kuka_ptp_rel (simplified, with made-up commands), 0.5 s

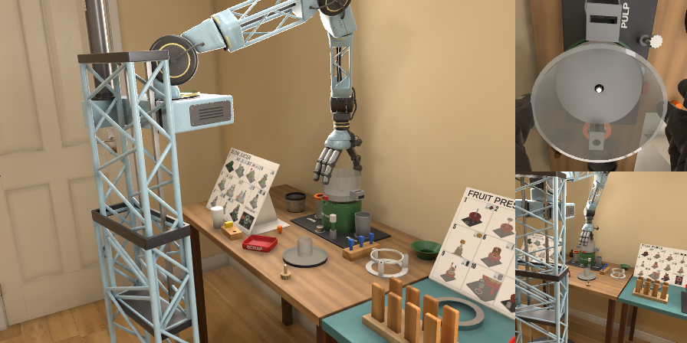R joints 30 65 33 98 -57 37 -131, 721 -73 221, -2 0 -100, -98 21 2, 137, tips 0 -83 177, 30 95 176, 0 77 179, -30 94 176. Torso joints 844. Camera -668 -1169 707, 64 73 -25, 74 -67 -5

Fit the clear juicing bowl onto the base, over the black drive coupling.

PTP_REL {A1 -0.53, A2 1.06, A3 -0.70, A4 -0.62, A5 -0.49, A6 -0.66, A7 0.33}
GRIP(121.7)
